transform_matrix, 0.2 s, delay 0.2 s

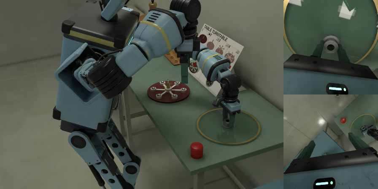R 397 -318 463, 0 0 -100, 0 100 0, 110. L 570 36 22, 0 -1 -100, -49 87 -1, 43. Base. Camera 462 -1338 976, -18 85 -50, 98 17 -7
right matrix: -1.000 0.000 0.003 0.397 0.000 1.000 -0.001 -0.318 -0.003 -0.001 -1.000 0.463; gripper: 0.110
left matrix: -0.873 -0.487 0.000 0.570 -0.487 0.873 -0.013 0.036 0.006 -0.011 -1.000 0.022; gripper: 0.043
base: 0.000 0.000 0.000

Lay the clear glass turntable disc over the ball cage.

left matrix: -0.873 -0.488 0.000 0.564 -0.488 0.873 -0.012 0.040 0.006 -0.010 -1.000 0.065; gripper: 0.033
